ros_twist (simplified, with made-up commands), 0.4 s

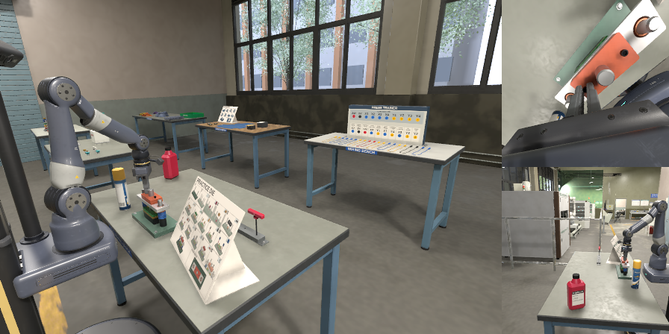R 364 84 147, 2 0 -100, -51 -86 -1, 9. Base. Camera -31 -1090 580, 63 72 -29, 75 -67 -4

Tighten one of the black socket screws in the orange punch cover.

twist: {linear: {x: 0.000, y: 0.000, z: 0.000}, angular: {x: 0.03, y: 0.01, z: -2.01}}
gripper: {position: 0.000}
cmd_vel: {linear: {x: 0.000, y: 0.000}, angular: {z: 0.000}}
